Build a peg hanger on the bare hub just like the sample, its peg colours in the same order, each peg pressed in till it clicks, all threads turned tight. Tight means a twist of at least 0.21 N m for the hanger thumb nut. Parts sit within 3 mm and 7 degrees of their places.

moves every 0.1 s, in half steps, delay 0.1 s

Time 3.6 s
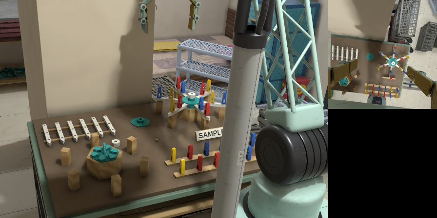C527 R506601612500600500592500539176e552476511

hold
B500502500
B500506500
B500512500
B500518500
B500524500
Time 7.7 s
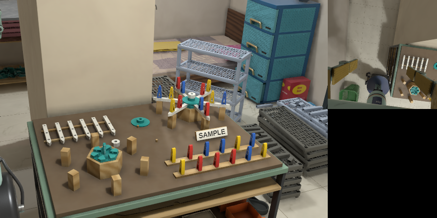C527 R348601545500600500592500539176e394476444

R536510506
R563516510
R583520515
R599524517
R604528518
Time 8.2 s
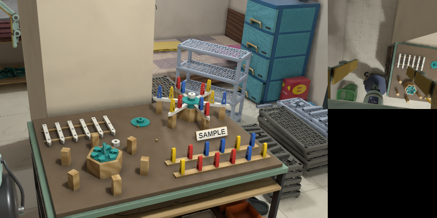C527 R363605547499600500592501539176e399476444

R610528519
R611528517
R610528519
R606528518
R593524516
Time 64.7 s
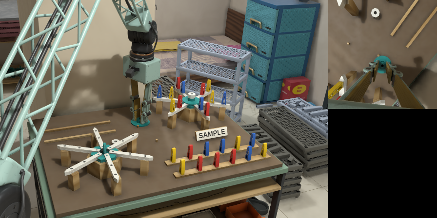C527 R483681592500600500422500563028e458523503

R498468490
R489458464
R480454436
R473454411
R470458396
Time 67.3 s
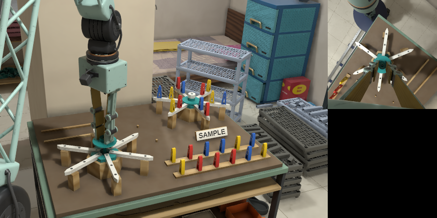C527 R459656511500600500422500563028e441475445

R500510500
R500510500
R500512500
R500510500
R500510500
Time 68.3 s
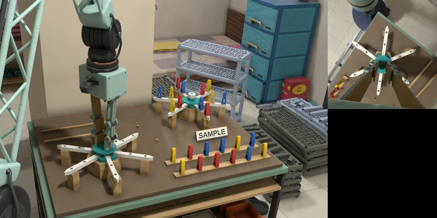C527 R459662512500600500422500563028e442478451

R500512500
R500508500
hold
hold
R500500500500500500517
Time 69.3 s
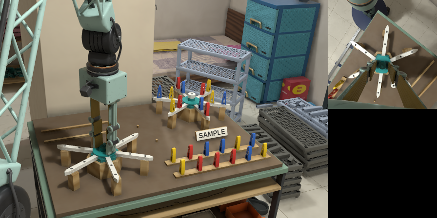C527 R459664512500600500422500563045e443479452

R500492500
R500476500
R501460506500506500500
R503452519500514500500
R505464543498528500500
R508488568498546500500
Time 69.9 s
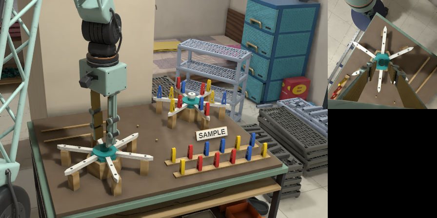C527 R459656513500600501426500567045e441476447

R511514589500558500500
R513532597500566500500
R513546597502566500500
R513558589502558500500
R510558568504546499500
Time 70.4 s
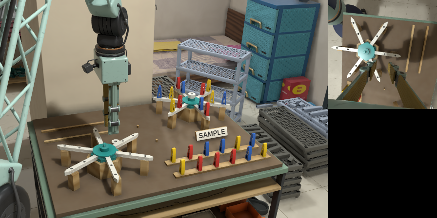C527 R462661538500600498475502597045e445488468

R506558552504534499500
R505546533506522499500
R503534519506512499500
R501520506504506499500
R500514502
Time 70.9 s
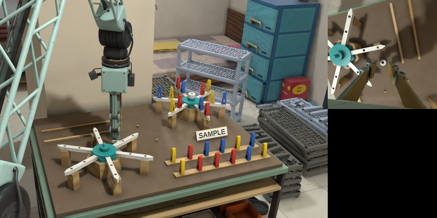C527 R464673548500600499499501600045e447496478

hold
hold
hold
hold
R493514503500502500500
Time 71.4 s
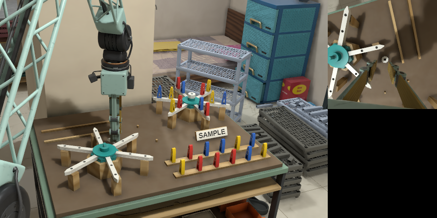C527 R464675549500600500500500600045e447496479

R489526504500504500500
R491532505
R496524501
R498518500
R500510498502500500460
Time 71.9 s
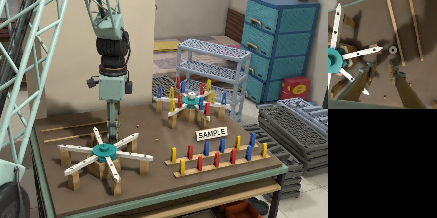C527 R462681549500600500501500600045e447500484

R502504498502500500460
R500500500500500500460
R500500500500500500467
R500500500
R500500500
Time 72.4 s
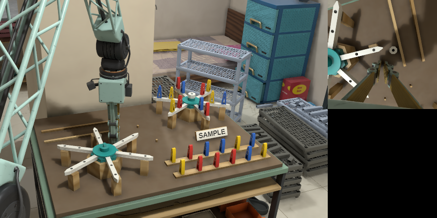C527 R462682549500600500501500600004e447500484

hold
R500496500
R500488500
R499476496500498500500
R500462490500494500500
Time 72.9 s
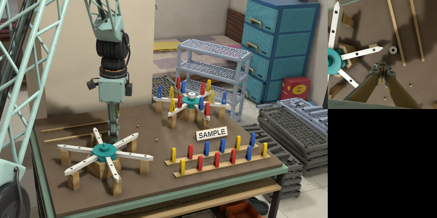C527 R462681549500600500501500600000e447499483

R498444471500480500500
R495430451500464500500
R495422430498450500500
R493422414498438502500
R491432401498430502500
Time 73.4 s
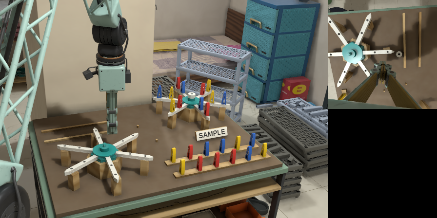C527 R461665539501600501476499597000e444487467

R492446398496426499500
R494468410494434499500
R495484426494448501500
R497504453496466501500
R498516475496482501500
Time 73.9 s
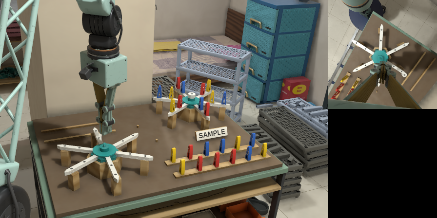C527 R459653515500600502425499566000e440474444

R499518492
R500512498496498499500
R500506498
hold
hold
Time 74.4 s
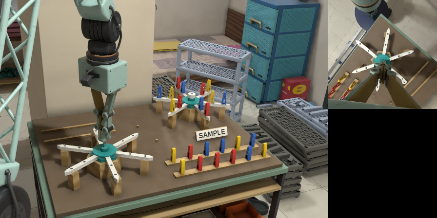C527 R459656512500600500419500559000e441475445

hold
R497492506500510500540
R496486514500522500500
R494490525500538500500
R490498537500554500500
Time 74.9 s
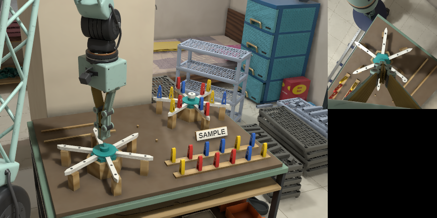C527 R459654513500600500424500565000e440475445

R487504545500566500500
R487504547500572500500
R486504548500574500500
R486506548502574500500
R488508549502574500500
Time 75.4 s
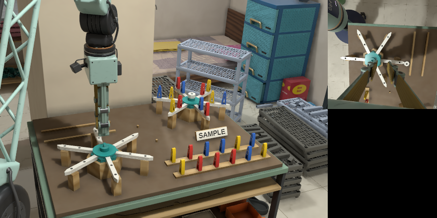C527 R455655524500600499476501597040e439478453

R489508547502576500500
R486508548502576500500
R486508550504576501500
R486512550502576500500
R486510550502578500500
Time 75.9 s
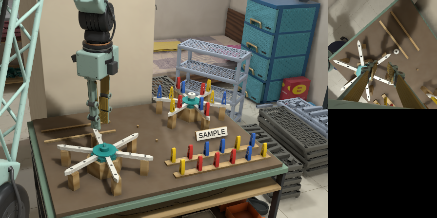C527 R451657539500600499553501585040e437485464

R486508550504578501500
R486510550504578501500
R486512548502576500500
R486516548502574500500
R489524543502564500500
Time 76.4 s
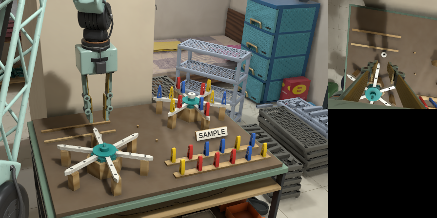C527 R448660551500600499594500534040e436489472

R492546527502540500500
R496562514502518500500
R500552502
R500532498504500501500
R500516498
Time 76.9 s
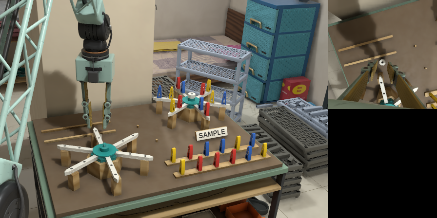C527 R446671558500600498600500500040e436497482

R500510500
hold
hold
R500502498
R500514500500494500500
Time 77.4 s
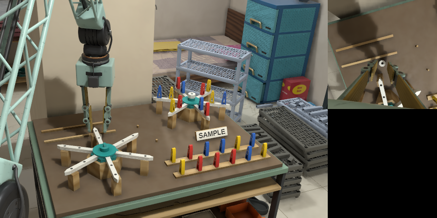C527 R446674558500600500600500501040e437498483

R500526500500490500500
R498530500500490500500
R498524500500490500500
R500516500
R500508500500496500460
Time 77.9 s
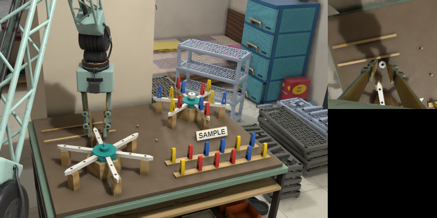C527 R446680558500600500600500508040e437501487

R500504500
R500502500
hold
R500498500
R500496500
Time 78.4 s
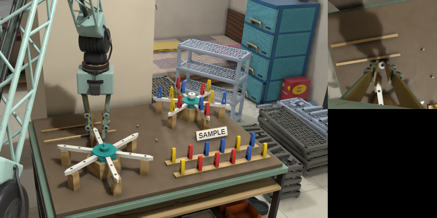C527 R446681558500600500600500510027e437502487

R500490500
R500478500
R500462500
R500436500
R500418498500496500500
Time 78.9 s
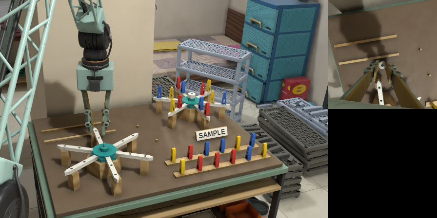C527 R446676558500600500600500510027e437499484

R504420484498478500500
R509442471498458500500
R512466459498440500500
R514482450498428500500
R514490448498422500500
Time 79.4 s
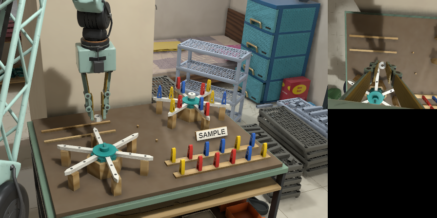C527 R448659552500600501592500538027e436489471

R514490448498422500500
R514488450498424500500
R514488450496426499500
R514490450496426499500
R514490450498426500500
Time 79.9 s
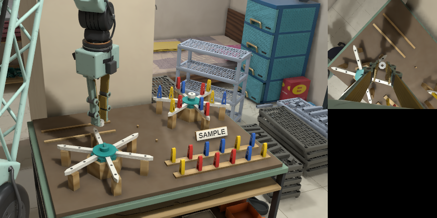C527 R452656538500600501543499590027e438482460

R514490450498426500500
R514488452498426498500
R514490450498426498500
R514490450498426500500
R514490450498424500500
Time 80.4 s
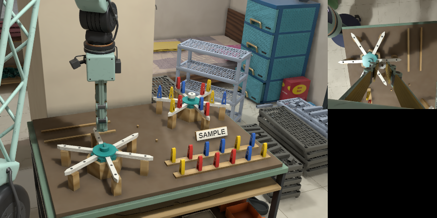C527 R455653524500600501474499597027e439477450

R514492452496428499500
R513496457496438497500
R509508469498454500500
R503516482498472500500
R501518492498486500500
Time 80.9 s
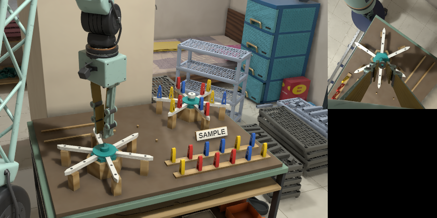C527 R459652513500600501423499564027e440474442

R500514498
hold
hold
R500500500
hold
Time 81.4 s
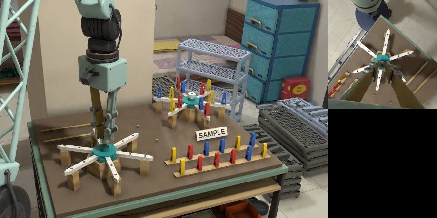C527 R459655511500600500419500559027e441475444

hold
R500502500
R500508500
R500510500
R500510500
R500510500
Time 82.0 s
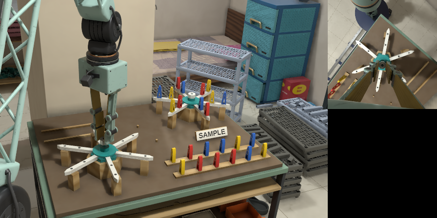C527 R459657511500600500419500559027e441475446

R500512500
R500508500
hold
R500500500
hold
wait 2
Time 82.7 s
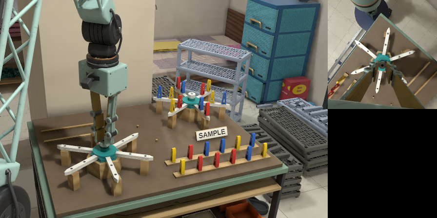C527 R459658511500600500419500559027e442476447

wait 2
R500500500500522500500
R500500500500546500500
R500500500500564500500
R500500500500574500500
R500500500500580500500
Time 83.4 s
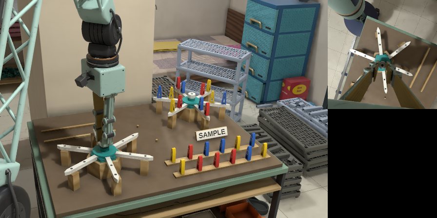C527 R459658511500600500447500585027e442476447

R500500500500580500500
R500500500500580500500
R500500500500580500500
R500500500500580500500
R500500500500580500500
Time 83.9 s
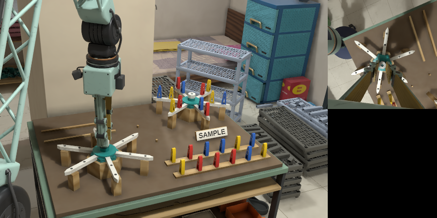C527 R459658512500600500521500598027e442476447

R500500500500580500500
R500500500500580500500
R500500500500580500500
R500500500500580500500
R500500500500582500500
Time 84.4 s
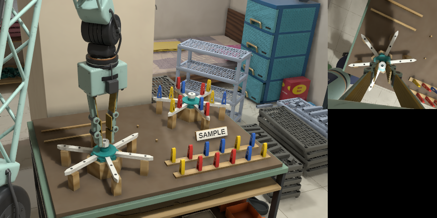C527 R459658512500600500583500556027e441476447

R500500500500582500500
R500500500500580502500
R500500500500580502500
R498500500500580500500
R498500500500582500500
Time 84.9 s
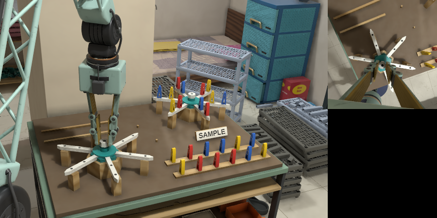C527 R459658512500600500598500482027e442476447

R500500500500582502500
R500500500500580502500
R498500500500580502500
R498500500500580500500
R498500500500580502500
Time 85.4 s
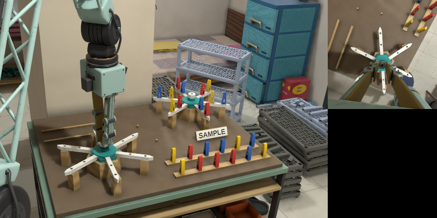C527 R459658512500600500551500414027e441476447

R498500500500580502500
R500500500500580502500
R498500500500580500500
R498500500500580500500
R498500500500582500500
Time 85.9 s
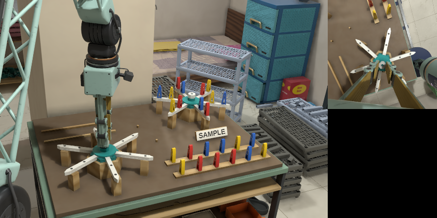C527 R459658511501600500477500403027e441476447

R500500500500582502500
R500500500502580502500
R500500500502580500500
R498500500500580500500
R498500500500578500500
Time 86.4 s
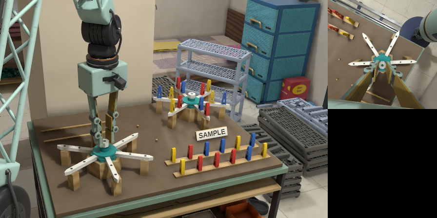C527 R459658511500600500415500447027e441476447

R500500500500568502500
R500500500500556500510
R500500500500532500509
hold
hold
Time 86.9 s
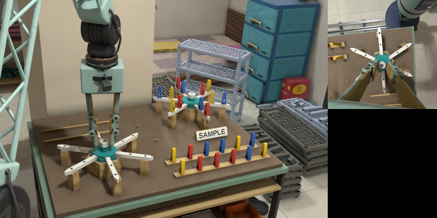C527 R459658511500600500401500485036e441476447

hold
R500500500500492500500
R500500502500486500500
R500500500500482500500
R500500500500482500500
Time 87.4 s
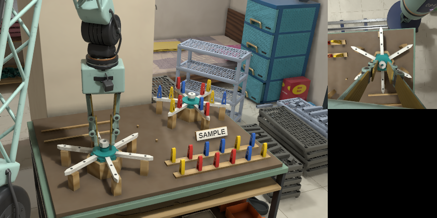C527 R459658512500600500402500478036e441476447

R500500500500482500500
R500500500500478500500
R500500500500456500500
R500500500500432500500
R500502500500422500500
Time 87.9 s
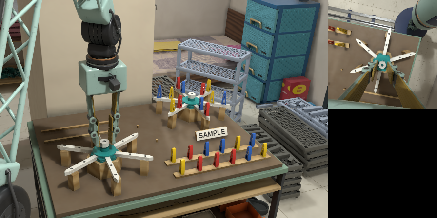C527 R459658511500600500414500449036e441476447

R500502500500420500500
R500500500500420500500
R500500500500420500500
R500500500500420500500
R500500500500418500500
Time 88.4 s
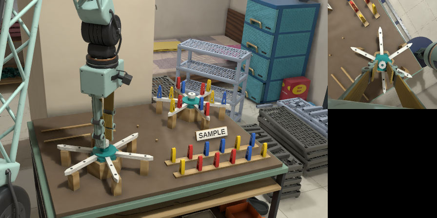C527 R459659511500600500473500404036e442476447

R500500500500418500500
R500502500500420500500
R500502500500420500500
R500500500500420500500
R500500500500420500500
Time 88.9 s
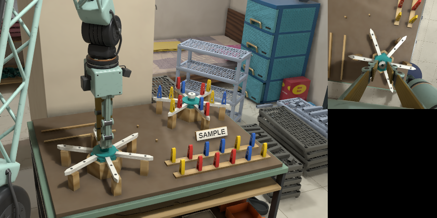C527 R459659511500600500548500412036e442476448

R500500500500420500500
R500500500500420500500
R500500500500420500500
R500500500500420500500
R500502500500420500500
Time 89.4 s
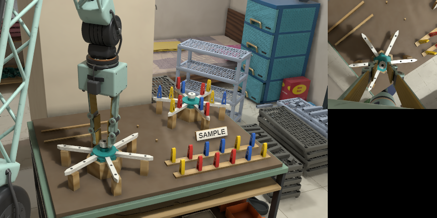C527 R459659512500600500596500471036e442476448

R500502500500420500500
R500500500500418500500
R500500500500420500500
R500500500500420500500
R500502500500420500500
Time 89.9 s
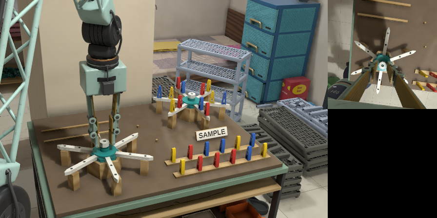C527 R459659512500600500585501553036e442476448

R500500500502420500500
R500500500502420500500
R500500498500420500500
R500500500500418498500
R500500500500418500500
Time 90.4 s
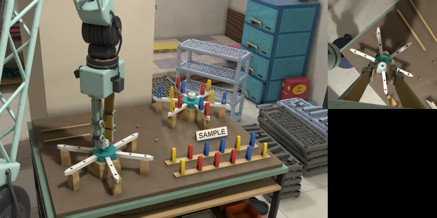C527 R459659511500600500531500595036e442476448

R500500500500420500500
R500502500500420500500
R500500500500420500500
R500500500500420500500
R500502500500422500500
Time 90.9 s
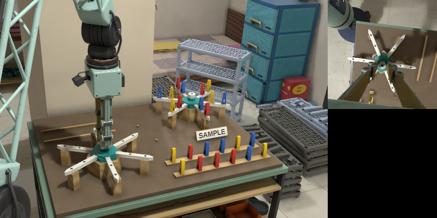C527 R459659512500600500456500590036e442476448

R500502500500432500500
R500500500500446500464
R500500500500470500500
hold
hold
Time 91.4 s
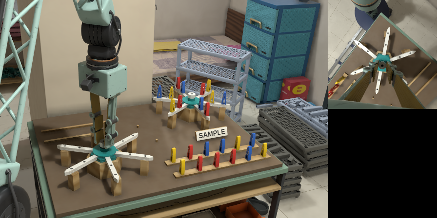C527 R459659511500600500419500559027e442477448

hold
hold
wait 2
R500500500500522500500
R500500500500546500500
R500500500500564500500
